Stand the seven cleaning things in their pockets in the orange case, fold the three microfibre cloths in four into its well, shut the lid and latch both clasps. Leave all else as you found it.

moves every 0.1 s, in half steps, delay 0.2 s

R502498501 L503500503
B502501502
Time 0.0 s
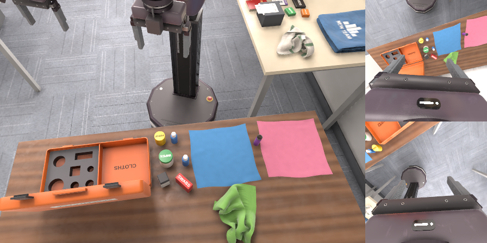C559 R389626415500600500404500526110e386556491 L483611370500600500596500474110e523553436

B508503507
B515506514
B523509520
B529511526
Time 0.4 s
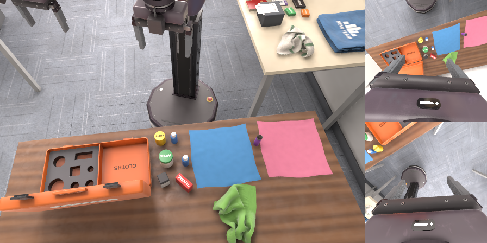C559 R391626410500600500403501524110e387556485 L486610368500600500597500476110e525553433

B535513531
B539516536
B542517539
B544518541
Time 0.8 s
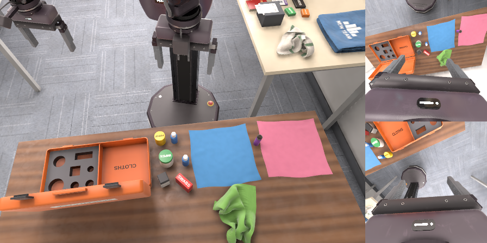C559 R403626384500600500401500515110e392556459 L501611350500600500599500485110e534554421

B545518541
B544518541
B543518540
R502498506 B540517537
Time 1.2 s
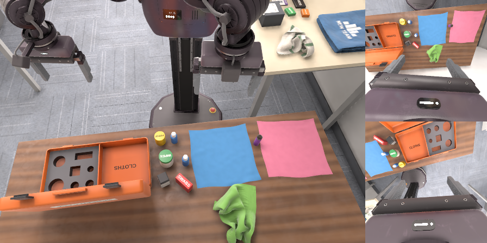C559 R423626353500600500400500502110e402556426 L525611332500600500600500498110e548553406

B536515533
B531512529
B526509524
B519507517
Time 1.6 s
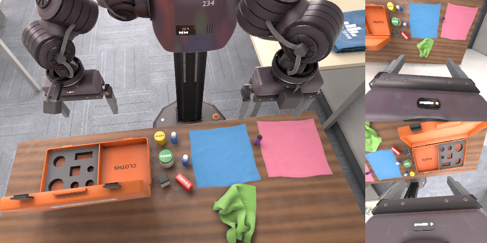C559 R442626329500600501400500491110e413556400 L546611319500600500600500508110e561553395

B512505510
B504502504
hold
hold
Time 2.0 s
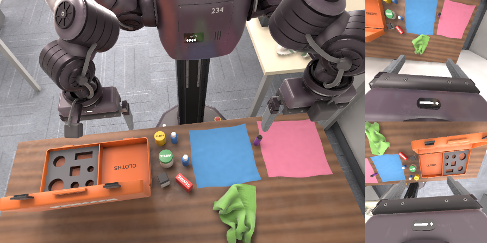C559 R450626321500600501401500488110e418556391 L554611315500600500599500512110e566553392

hold
hold
hold
hold
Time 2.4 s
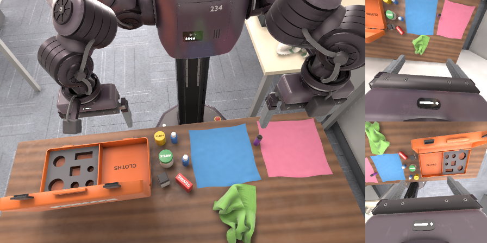C559 R449626322500600500401500488110e418556391 L553611316500600500599500512110e565553392

hold
hold
hold
hold
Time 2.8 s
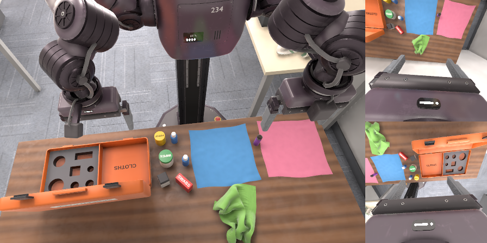C559 R449626321500600500401500488110e418556391 L553611315500600500599500512110e565553392

R500500500500502500500
R492502502500504500500
R483506505500510500500
R471510506498514501500
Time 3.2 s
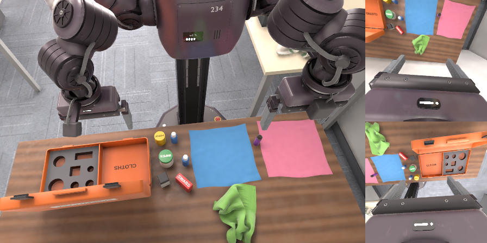C559 R448626321500600500401500489110e417556391 L553611315500600500599500512110e565553392

R459514509498520499500
R451520511499524498500e473514514
R445526513499528498500e473514516
R440532516499530498500e464522518
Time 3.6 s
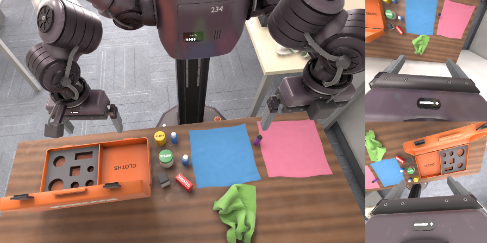C559 R439630322501600500400501504110e411559394 L553611316500600500599500512110e565553392

R436540522499532496500e456528520
R431546527499534496500e453534525
R431554536501534496500e452540530
R438560540502530493500e453546532
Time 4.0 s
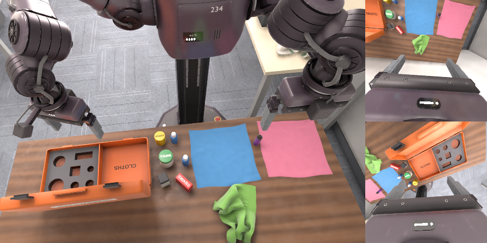C559 R424639326504600499404504529110e401566400 L553611315500600500599500512110e566553392

R449562541502524493500e455548533
R460564542500518494500e460550534
R474566540500510492500e463554531
R490568540501504489500
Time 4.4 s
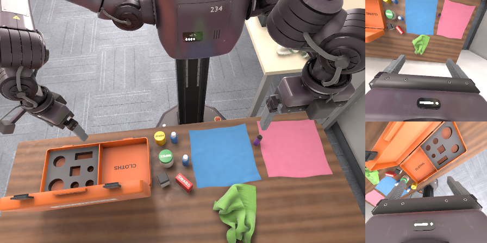C559 R412654335510600499412509547110e390577409 L553611316500600500599500512110e566553392

R504572538503500489500
R520574534503494487500e474564511
R538574531501490487500e475574507
R556572528501486487500e480578495
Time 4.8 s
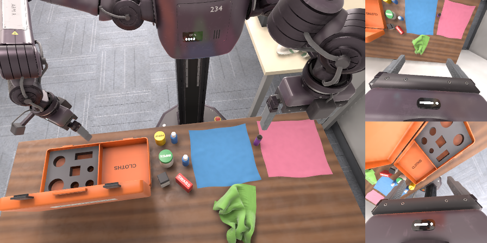C559 R412670342519598500413517547110e383591415 L553611316500600500599500512110e566553392

R569568525501480487500e485578483
R583564523501476487500e491576474
R593556520499474488500e497570466
R597548519497470490500
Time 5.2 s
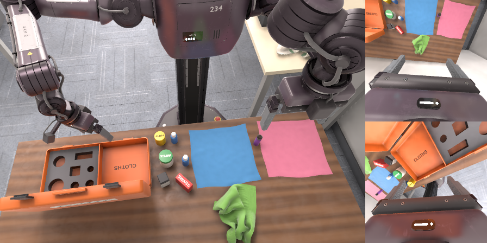C559 R427686347529596504410526534110e380607413 L553611316500600500599500512110e566553391

R598538518494466493500
R599532520495464495500e512554445
R593526522493462498500e516536439
R585518522492460500500e521518434
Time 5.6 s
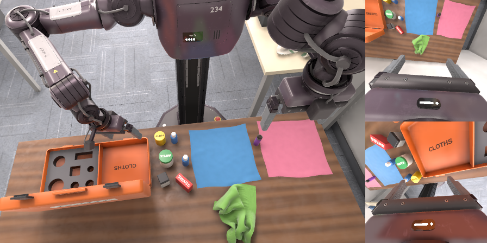C559 R448696352533594509406532510110e381620403 L553611316500600500599500512110e566553391

R576516527490462503500e524514437
R566512528489462505500e527508439
R555510526489462507500e527500441
R542508524489464507500e530496444
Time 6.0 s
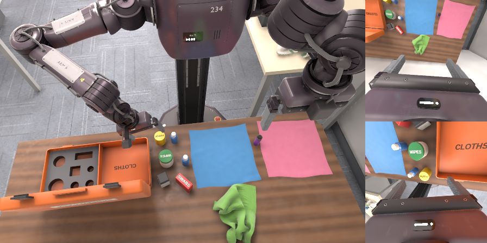C559 R465700357528595512407530478110e387623389 L553611315500600500599500512110e565554391

R531508523490466509500e529488448
R522506521489468511500e530478450
R513506517489470511500e528476457
R506504515491474511500e525476464
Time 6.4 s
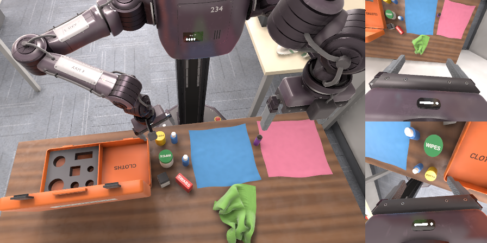C559 R473702361518598510415520452110e393620378 L553611315500600500599500512110e565553391

R499504511491476511500e524476468
R494502508491478511500e524474475
R493502506492482510500e523480477
R493502506492486510500e519480480
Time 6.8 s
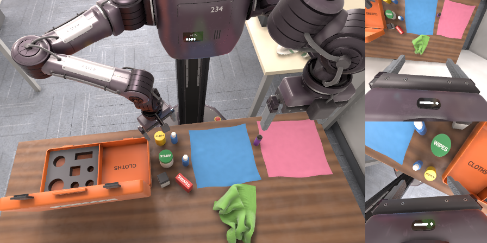C559 R472703363508600505424509435110e398614371 L553611316500600500599500512110e566553391

R493500504494488508500e516482483 Le495502497
R494498502495492505500e512486490
R497498503497494505500 Le498502494
hold
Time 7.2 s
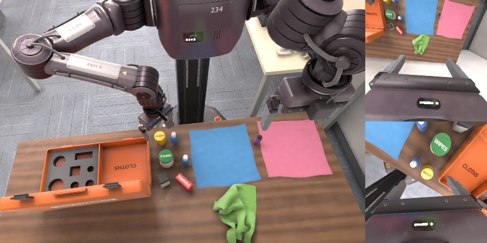C559 R471704363501600501430501428110e401610368 L553611316500600500599500512110e565554392

R501498502
hold
hold
hold
hold
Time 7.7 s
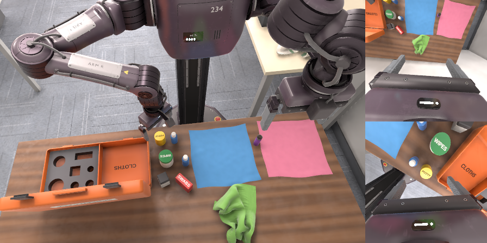C559 R470704364500600500432500427110e402610367 L553611316500600500599500512110e565553391

hold
R504498505
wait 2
R502500501500500500460
R501504502500500500460
R501508502500500500460
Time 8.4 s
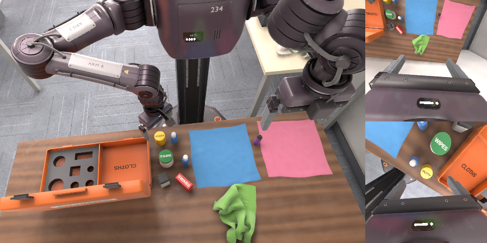C559 R471703364500600500432500427110e402610367 L553611316500600500599500512110e565553391

R502516501498500501460
R502526501498500501465
R501530504
R501530504
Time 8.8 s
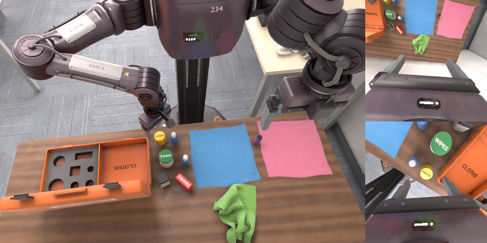C559 R471707364500600500432500427072e403612366 L553611316500600500599500512110e565553391

R501532502
R501532502
R501530502
R501530502
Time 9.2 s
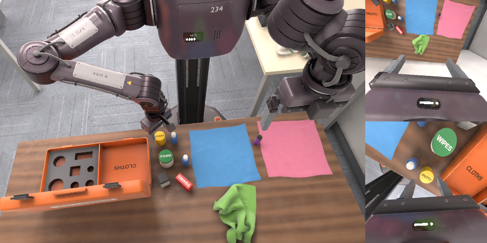C559 R470714364500600500431500427058e403616365 L553611316500600500599500512110e565553391

R502530501e512510492
R501528502
R501518502
R503510503
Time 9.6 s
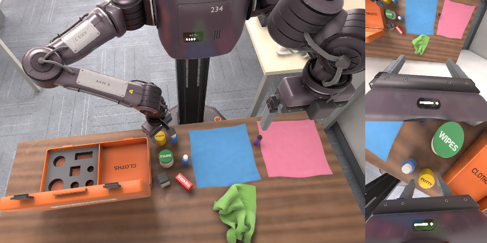C559 R470721364500600500432500427058e405619364 L553611316500600500599500512110e565553392

R503504503
R501500502
hold
hold
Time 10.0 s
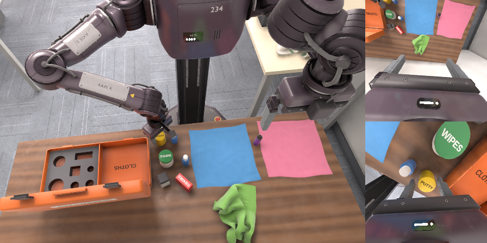C559 R470724364500600500431500427058e405620364 L553611316500600500599500512110e565553392

R501500502500500500497
hold
hold
hold
hold
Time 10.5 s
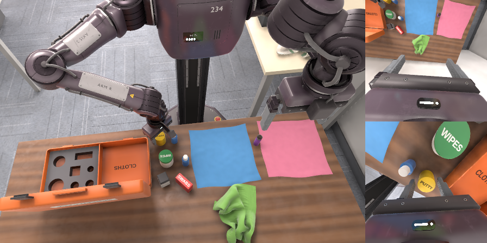C559 R470724364500600500432500427058e405620364 L553611316500600500599500512110e565553392

R502498501500500500497
hold
R502498501500500500497
hold
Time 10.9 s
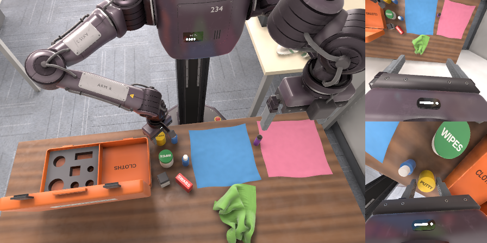C559 R470724364500600500431500427052e405620364 L553611316500600500599500512110e565553391

R501498502498500501497
hold
R501498504501500502497
hold
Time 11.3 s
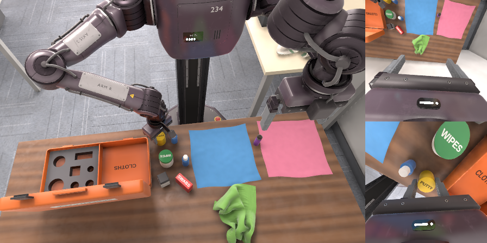C559 R470724364500600499431500427046e405620364 L553611316500600500599500512110e565553391

R502498501500500500497
hold
hold
hold
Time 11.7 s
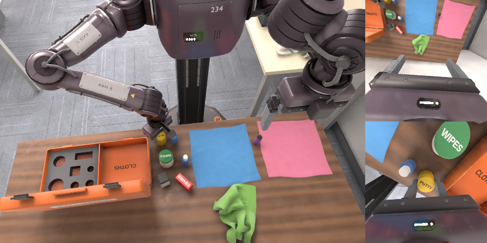C559 R470724364500600500431500427043e405620364 L553611316500600500599500512110e565553392

hold
R501490502
R501478502
R502462501
R501450504
R501442502
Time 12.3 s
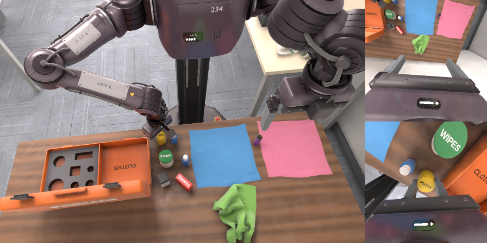C559 R470720364500600500432500427043e404618365 L553611315500600500599500512110e565553392

R496440501
R481452499500504500500
R465466493500508500500e465480539
R442480487500512500500e453486556
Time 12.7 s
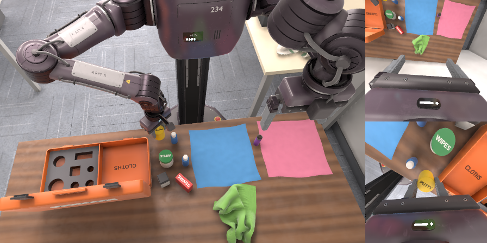C559 R469708364500600500431500427043e400612369 L553611316500600500599500512110e565553392

R424492481500516500500e447500573
R418498481500516500500
R416500480500516500500
R416498480501518502500
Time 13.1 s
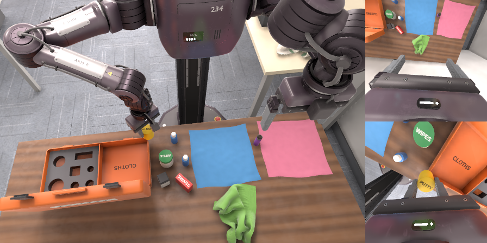C559 R455705360500600500424500435043e388612385 L553611316500600500599500512110e565553391

R417498479501518502500
R417498479498518501500
R416498482498518501500
R416498482501518502500
